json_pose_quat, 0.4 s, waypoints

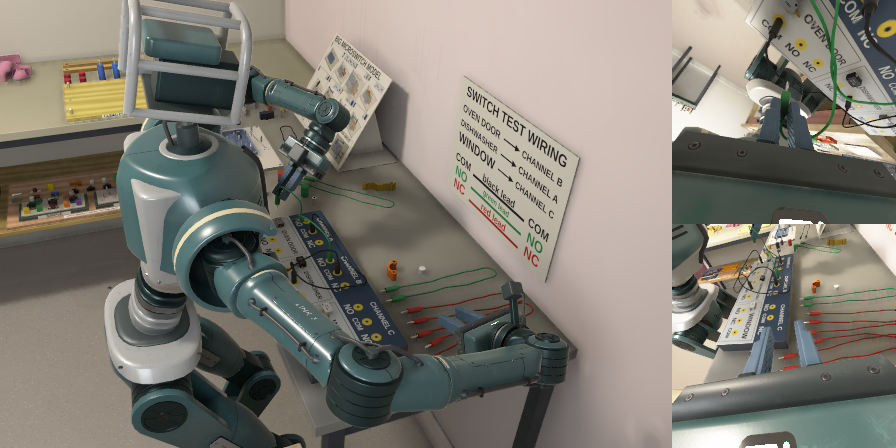R 404 -327 991, -16 92 -36, 98 17 0, 27. L 241 168 985, -65 -19 -74, 46 -87 -19, 11. Base. Camera -98 -1016 1750, 31 76 -57, 93 -35 3
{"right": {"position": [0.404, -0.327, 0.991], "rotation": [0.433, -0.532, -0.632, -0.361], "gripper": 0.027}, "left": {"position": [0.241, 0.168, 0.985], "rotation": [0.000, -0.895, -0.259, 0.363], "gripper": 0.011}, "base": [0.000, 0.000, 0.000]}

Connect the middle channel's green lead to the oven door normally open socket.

{"left": {"position": [0.227, 0.170, 0.921], "rotation": [-0.025, -0.922, -0.080, 0.378], "gripper": 0.000}}
